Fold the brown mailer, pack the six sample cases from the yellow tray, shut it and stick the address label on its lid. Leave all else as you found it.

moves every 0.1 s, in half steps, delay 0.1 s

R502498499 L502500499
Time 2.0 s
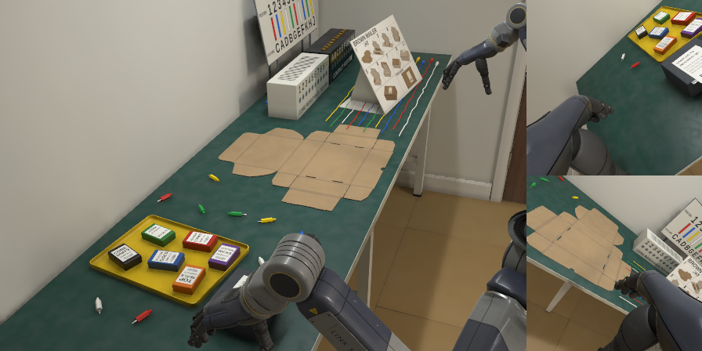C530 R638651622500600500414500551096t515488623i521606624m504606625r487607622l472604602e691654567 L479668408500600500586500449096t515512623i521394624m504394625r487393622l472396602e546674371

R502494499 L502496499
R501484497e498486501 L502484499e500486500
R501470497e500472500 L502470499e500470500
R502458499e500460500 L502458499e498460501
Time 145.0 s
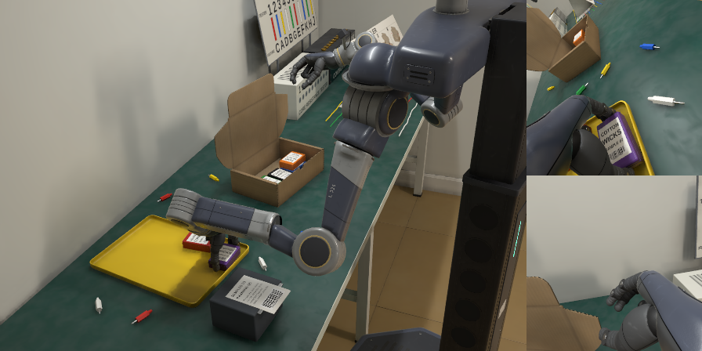C530 R522656669436565458434482573031t515523625i524570626m506570625r490540566l478539559e623667626 L464711520500600500459500409076t515496624i523402627m506408625r490460563l479461557e518668464

L502476499i500505501r500500497
L503452503500498500500r500500497l500500498
L508434515500492500500r500500497l500500498e489490491
L514430531500486500500e490494495
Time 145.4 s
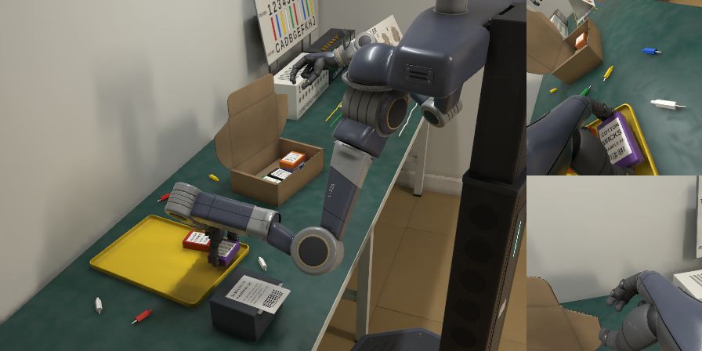C530 R522656669436565458434482573031t515523625i524570626m506570625r490540566l478539559e623667626 L465706521500600500459500409076t515496624i523402627m506408625r491460560l479461554e517667464

L522448550500476500500r500499498l500499498e502508509
L528470566500468500500e516518521
L531480571500466500500e520522525
L531480571500466500500r499499499l500499499e517522528
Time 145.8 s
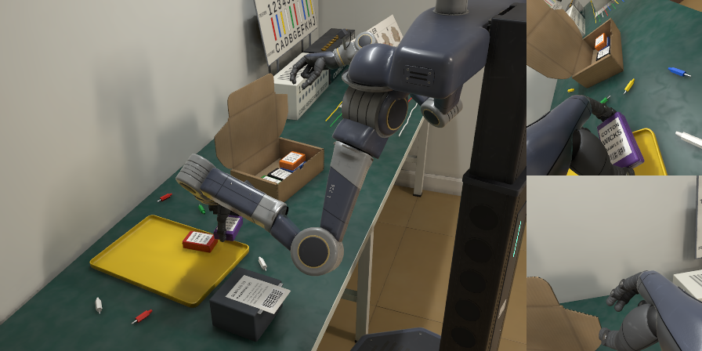C530 R522656669436565458434482573031t515523625i524570626m506570625r490540566l478539559e623667626 L470694533500600500478500402076t515496624i524402627m506408625r491460557l479460552e518669467

L531480571502464499500e512520529
L531480571503464500500e509518529
L531482571501466502500r500498499l500499499
L531484571500466500500
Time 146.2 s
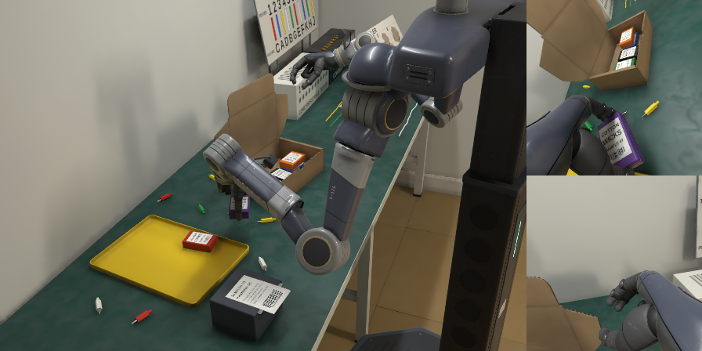C530 R522656669436565458434482573031t515523625i524570626m506570625r490540566l478539559e623667626 L475690547500600500502500400076t515496624i524402627m506408625r490459557l478459551e520672471

L529486573500464500500
L528488571500464500500
L526492573501464502500
L525496574501464502500
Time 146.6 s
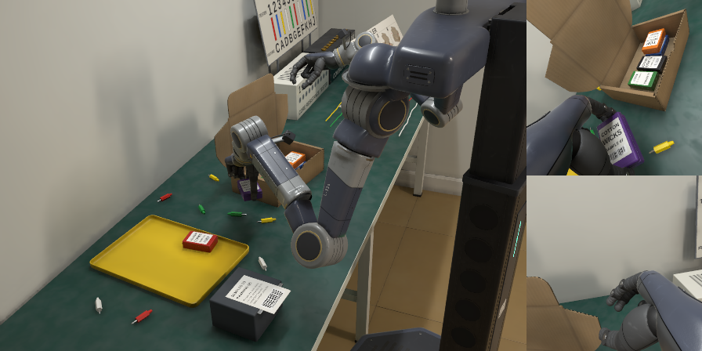C530 R522656669436565458434482573031t515523625i524570626m506570625r490540566l478539559e623667626 L482687563500600499528499404076t515496624i524402627m506408625r490457556l478458550e518674479

L523500575502466499500
L523500575502466499500
L523500575500464500500e459484563
L522500574501464502500e460480570
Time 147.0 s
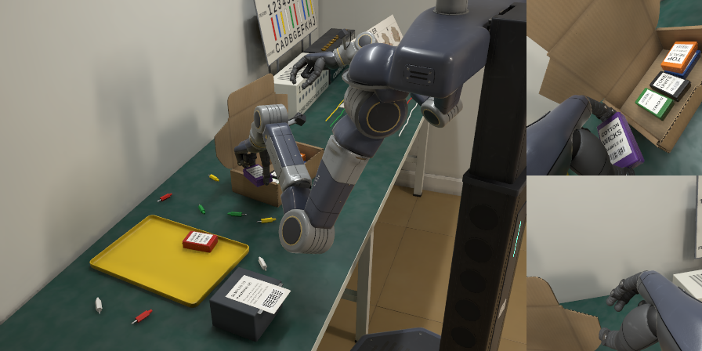C530 R522656669436565458434482573031t515523625i524570626m506570625r490540566l478539559e623667626 L487687581501600499552499415076t515496624i524402627m507408625r490457556l478458550e512674491

L523500575501466502500e468478579
L524504572501466502500e478478581
L520528562501470502500
L514554549502478499500
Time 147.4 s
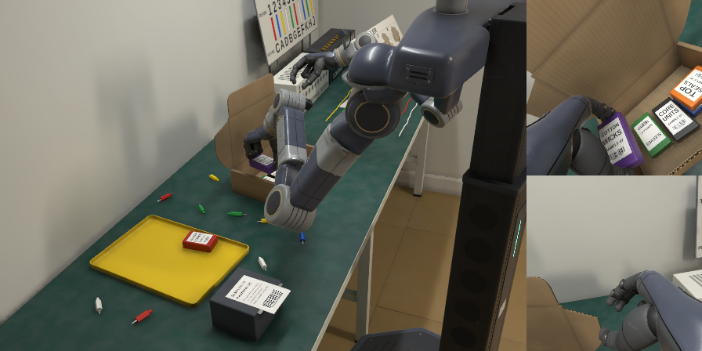C530 R522656669436565458434482573031t515523625i524570626m506570625r490540566l478539559e623667626 L492688597500600499573500432076t515496624i524402627m507408625r490457556l478458550e505669508

L507566526502488499500
L502562506
L500548497
L500532497
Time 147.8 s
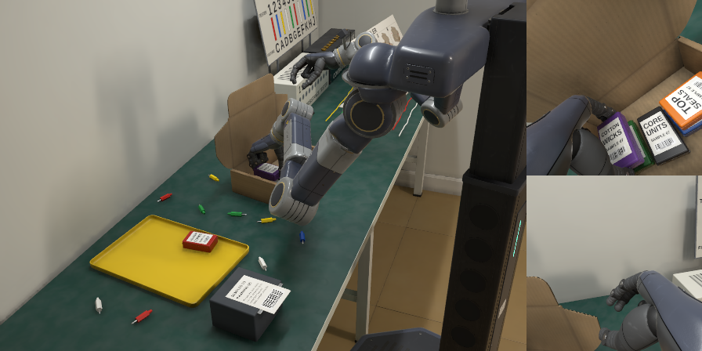C530 R522656669436565458434482573031t515523625i524570626m506570625r490540566l478539559e623667626 L494701605500600499580499440076t515496624i524402627m507408625r490457556l478458550e509670513

L500514497
hold
hold
hold
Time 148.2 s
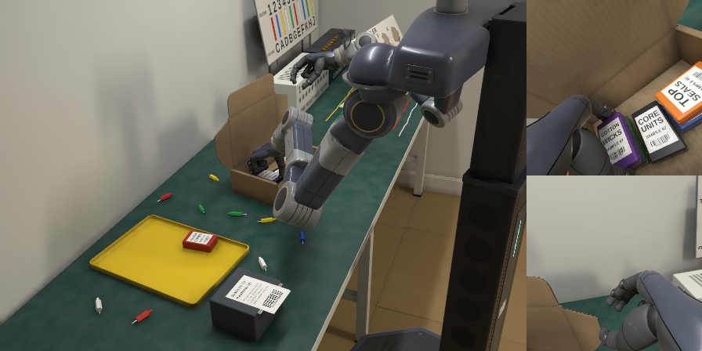C530 R522656669436565458434482573031t515523625i524570626m506570625r490540566l478539559e623667626 L494705604500600500580500440076t515496624i524402627m506408625r490457556l478458550e510671511

hold
hold
L497498497
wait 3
Lt501489500i500502501m500505500
Lt500501500i500499500m500501500
L500496497t500502500i500498499m500499500
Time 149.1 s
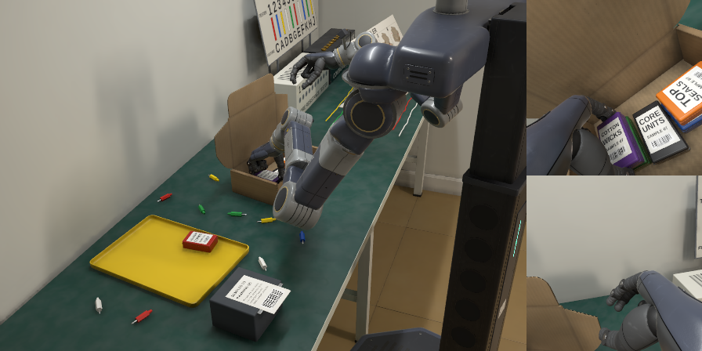C530 R522656669436565458434482573031t515523625i524570626m506570625r490540566l478539559e623667626 L493705604500600500580500440076t515496624i524402627m507407626r490457556l478458550e510671511

L500490497t500503500m500498500
L503476497t500503500m500496500e487490506
L505458496t500510500i500497500m500491500r500501502l500501501
L505436493t500513499i500496499m500489500r500503503l501502505
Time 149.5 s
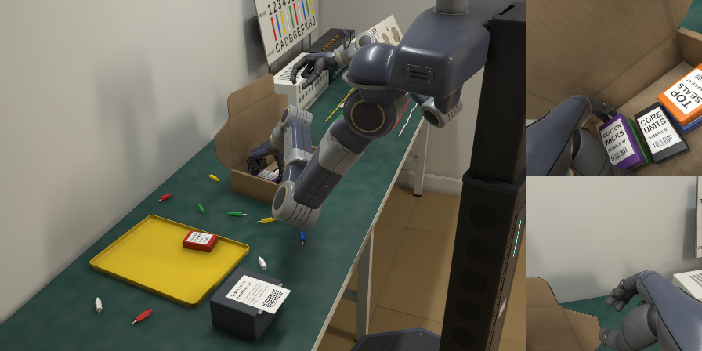C530 R522656669436565458434482573031t515523625i524570626m506570625r490540566l478539559e623667626 L494703604500600500580500440082t515499624i524401626m507405626r490457556l478458550e509671512

L502424487500498500500i500495499r500502506l500501504
L484440461500494500500t500504499r500501504l501502504
L463464431500492500500l500501504e496506459
L452484415500490500500i500499500r500500502l501501504e507516441
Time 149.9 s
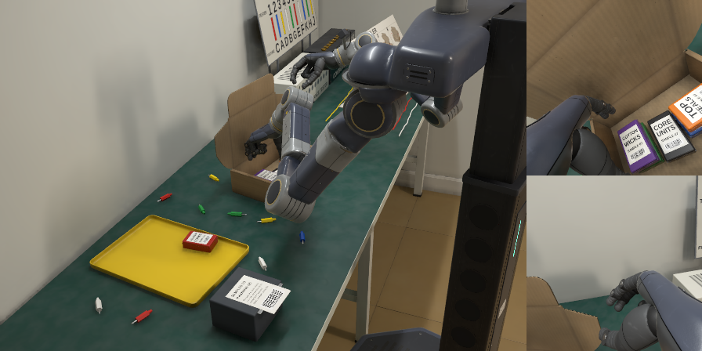C530 R522657669436565458434482573031t515523625i524570626m506570625r490540566l478539559e623667626 L493689601500600500581500442096t515512623i524395625m507394626r490460561l478460555e506668512

L449498409500488500500r500500502e521520436
L448504410500488500500r500500502
L448506410497488500500r500500502l500500501
L446508411497488500500r500500502
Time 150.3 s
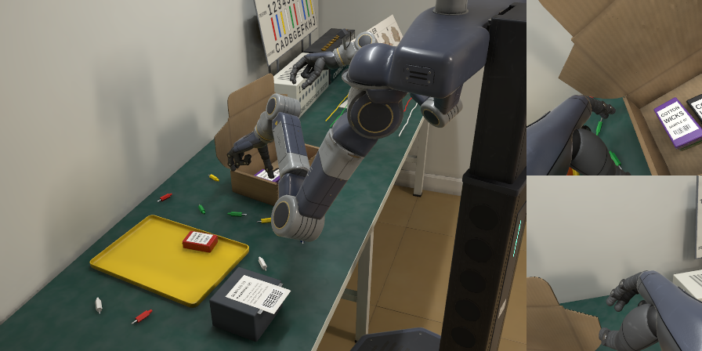C530 R522656669436565458434482573031t515523625i524570626m506570625r490540566l478539559e623667626 L481687582500600501586500449096t515512623i524396625m507394626r490460563l479461559e510673498

L443510414500490500500r500500502
L442516415500490500500e539512460
L440522417500490500500e535508467
L439524418498492501500e531508475
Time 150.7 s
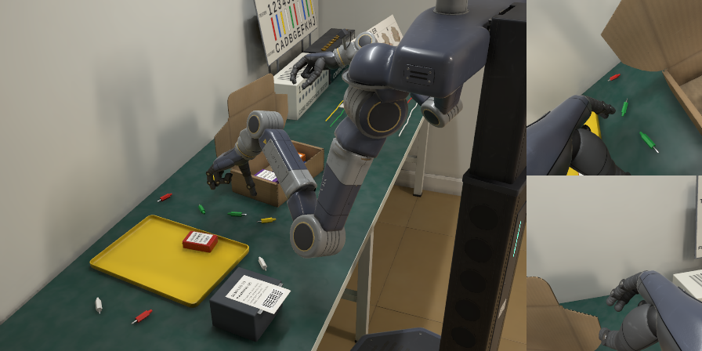C530 R522656669436565458434482573031t515523625i524570626m506570625r490540566l478539559e623667626 L468690563500600500590500456096t515512623i524396625m507394626r490460566l479461559e520677488

L439524421498492501500e525506480
L444524427500492500500e518502484
L449520433500492500500e511500485
L461516446500494500500e505500488
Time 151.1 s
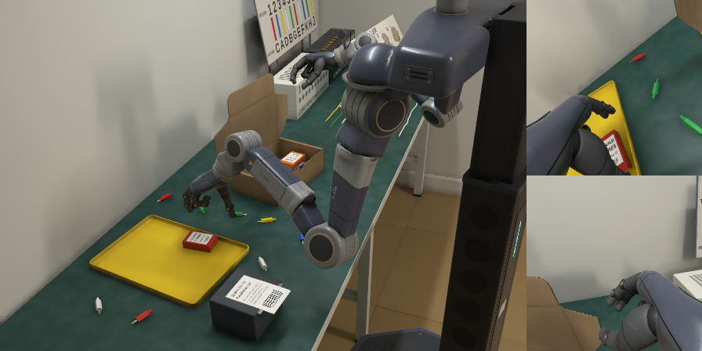C530 R522656669436565458434482573031t515523625i524570626m506570625r490540566l478539559e623667626 L455696546500600500592500462096t515512623i524396625m507394626r490460566l479461559e526678483

L471512461500496500500e501498492
L484506479e499498496
L496500493e499500498
hold
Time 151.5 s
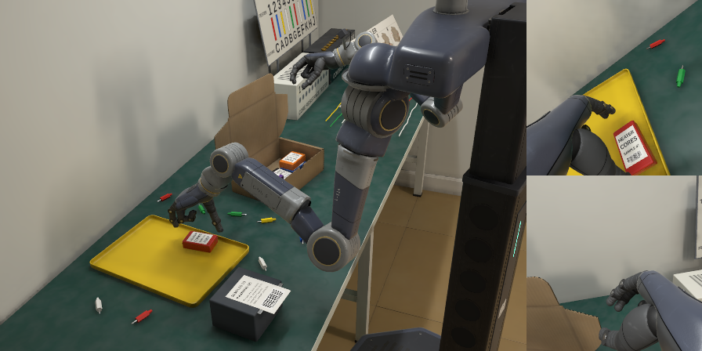C530 R522656669436565458434482573031t515523625i524570626m506570625r490540566l478539559e623667626 L448698537501600500594499465096t515512623i524396625m507394626r490460566l479461559e527678481

hold
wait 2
L503498500
hold
L503500500
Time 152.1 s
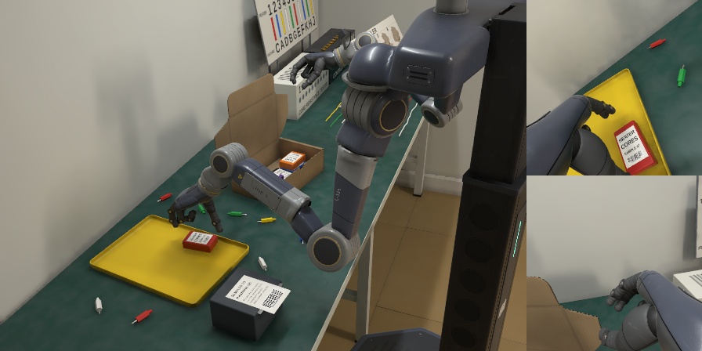C530 R522656669436565458434482573031t515523625i524570626m506570625r490540566l478539559e623667626 L448698537501600500594499465096t515512623i524396625m507394626r490460566l479461559e527678481

hold
hold
hold
L502516499t500496502i500505501m500504500
L500534500i500505501
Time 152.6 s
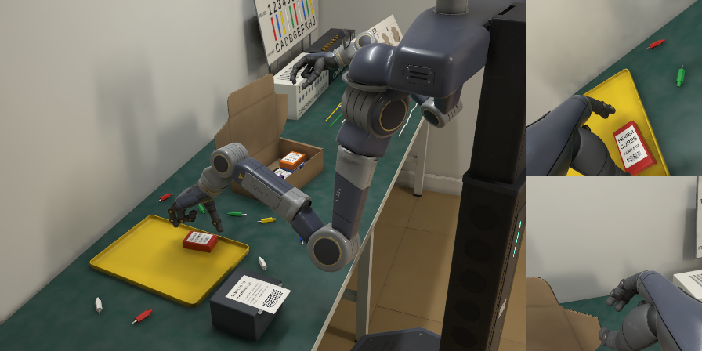C530 R522656669436565458434482573031t515523625i524570626m506570625r490540566l478539559e623667626 L448698538501600500594499465096t515512623i524396625m507394626r490460566l479461559e527678482

L502544499t500494501i500503500m500504500
L502544499t500494501i500498499m500504500
L502536499m500504500
L502526499t500498500i501494498m500504500
